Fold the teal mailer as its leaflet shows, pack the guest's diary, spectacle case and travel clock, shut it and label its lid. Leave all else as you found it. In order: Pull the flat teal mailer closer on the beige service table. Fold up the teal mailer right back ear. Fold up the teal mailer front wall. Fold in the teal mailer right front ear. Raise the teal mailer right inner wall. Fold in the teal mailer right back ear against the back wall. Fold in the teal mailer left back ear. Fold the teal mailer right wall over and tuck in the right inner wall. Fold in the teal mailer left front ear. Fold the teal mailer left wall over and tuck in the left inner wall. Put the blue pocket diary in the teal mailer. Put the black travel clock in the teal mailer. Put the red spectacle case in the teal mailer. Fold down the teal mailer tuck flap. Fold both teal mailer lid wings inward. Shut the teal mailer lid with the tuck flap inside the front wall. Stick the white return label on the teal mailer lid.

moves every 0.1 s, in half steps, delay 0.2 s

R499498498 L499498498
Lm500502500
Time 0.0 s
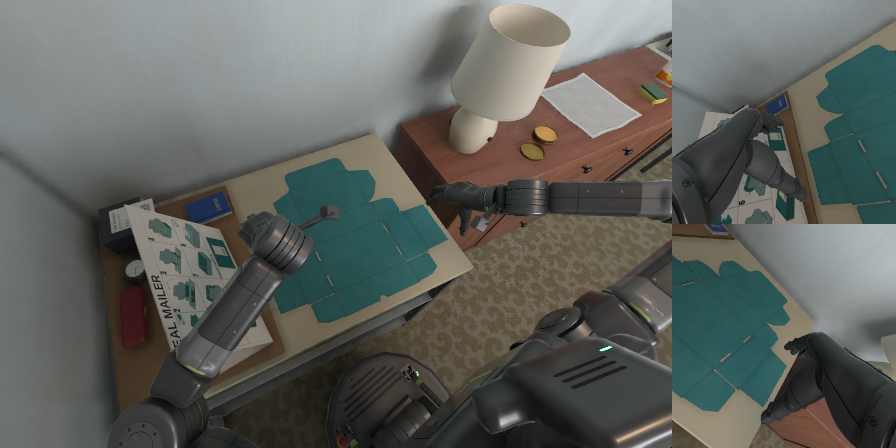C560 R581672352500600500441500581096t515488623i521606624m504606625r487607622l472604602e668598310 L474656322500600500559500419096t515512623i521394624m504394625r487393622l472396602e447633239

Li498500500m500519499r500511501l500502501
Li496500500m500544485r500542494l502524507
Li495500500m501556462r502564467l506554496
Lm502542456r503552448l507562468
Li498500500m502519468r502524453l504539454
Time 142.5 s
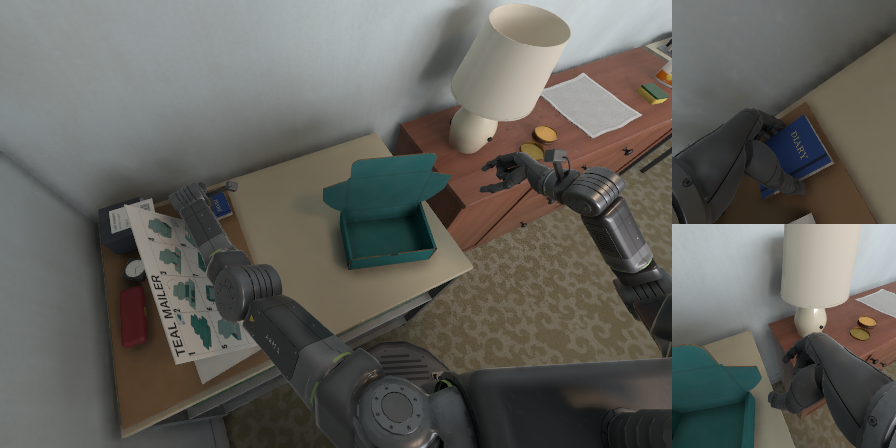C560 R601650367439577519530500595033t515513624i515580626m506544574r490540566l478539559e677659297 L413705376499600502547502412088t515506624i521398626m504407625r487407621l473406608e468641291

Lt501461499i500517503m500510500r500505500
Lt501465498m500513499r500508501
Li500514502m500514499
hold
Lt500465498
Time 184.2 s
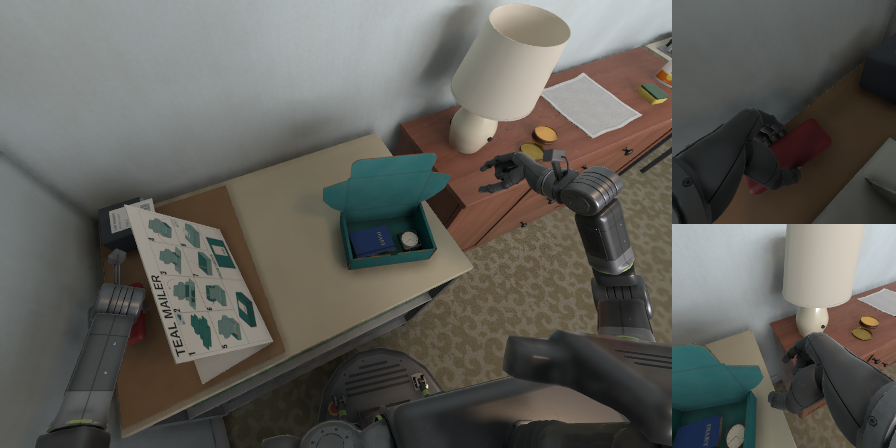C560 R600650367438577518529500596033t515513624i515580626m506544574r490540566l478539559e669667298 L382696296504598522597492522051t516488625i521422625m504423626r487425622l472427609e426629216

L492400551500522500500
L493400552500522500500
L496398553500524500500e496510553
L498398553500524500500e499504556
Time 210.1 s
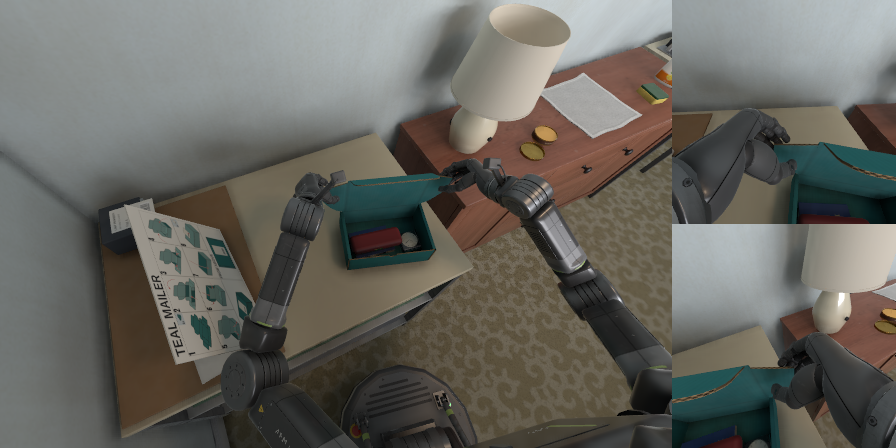C560 R581664374439576520531500595028t515525624i521568626m504568626r487569621l473571609e656672300 L505664364554576536556500417028t515475624i521432625m504432626r487431621l473429609e471661257

Rt500506500i500494500m500494500r500495500l500495500 Lt500496500i500506500m500506500r500505500l500505500
Rt500506500i500494500m500494500r500501500l500495500 Lt500496500i500506500m500506500r500505500l500505500
Rt500505500i500494500m500494500r500501500l500495500 Li500506500m500506500r501500500l500505500
Rt500506500i500494500m500494500l500495500 Lt500496500i500506500m500506500r500499500l500506500
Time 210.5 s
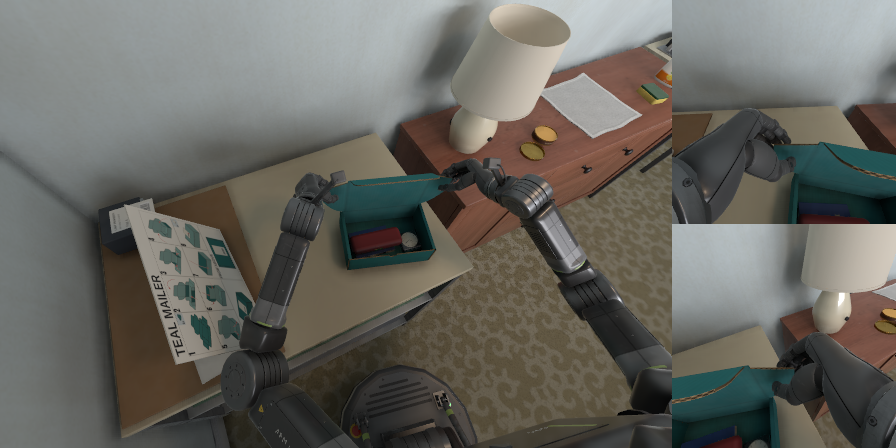C560 R581664375439576520531500595017t515530625i521562626m504562626r487564621l473565609e655672300 L505664364554576536556500417017t515470624i521437626m504438626r487436622l473434609e471661257

Rt500506499i500494499m500498499l500495500 Lt500496500i500506500m500506500r500498500l500506500
Rt500506500i500494500l500494500 Lt500496500i500506499m500501499l500506500
Rt501507498i500497499m500496498r500499500l500492500 Lt500499500i500502500m501502499r500501500l500507500
Rt501512495i499495497m500493497 Lt500493497i500503498m501504498l500506500
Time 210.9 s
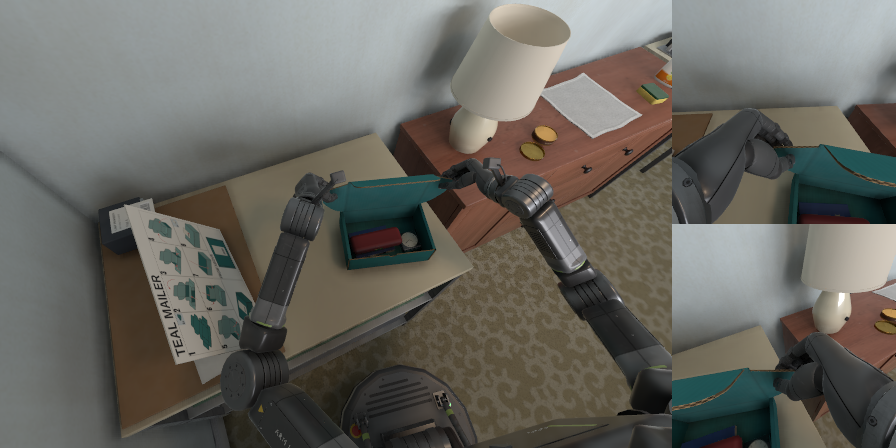C560 R581664375439576520531500595005t515536625i521555626m504556626r487565621l473559609e656672300 L505664364554576536556500417007t515466624i521445626m504444626r488436622l473441610e471661257

Rt502517492i499493495m500491496r500498499 Lt501487495i499506497m501507497r500502499
Rt502517493i499494497r500498499 Lt502483493i499508496r500503499
Ri500493498m500491497 Lm500507496
R502496495500504500500 L502496495500496500500t502486495r500501500
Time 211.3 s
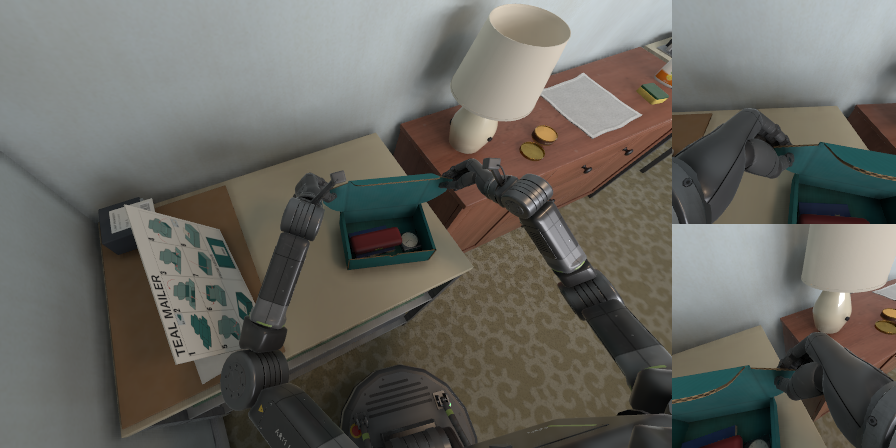C560 R581664374438576520531500595000t515539624i520551624m504556626r487564621l473551609e655672300 L505664364554576536556500417001t515463623i521449624m504444626r488437622l473448610e471661257

R498496479502516506500i500493497 L510498481503484497500r500501500
R492500464504530511500m501492496l500499500 L519500467506472493500m500507497
R484500459504536511500 L527500465508464493500l500501500
R478500461504536509500e461520494 L532500472508462493500
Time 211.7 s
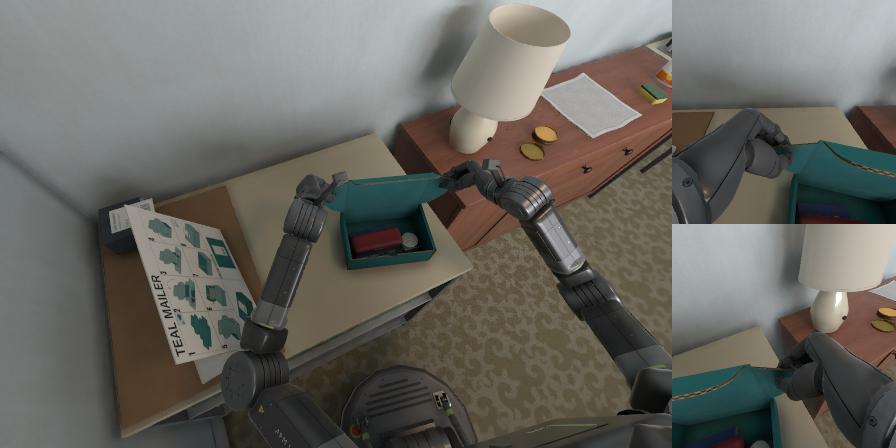C560 R581664373439575524536500593000t514539624i521551625m503556626r487563621l473551609e655673299 L506664363552576539560500420000t515462623i520449624m504445625r488439621l473449610e471663256

R472500468506536509500t505514495i499492497m501490495 L535500479508464493500
R470500473506538509500 L539500484508464493500t504490497i500510496m501508497r500501500
R465500477506538509500t505512496i499489495m501491496 L541500490508464493500
R465502482507536508500 L541500494509464494500t502489496i500512495m501504498r500501500e546520529
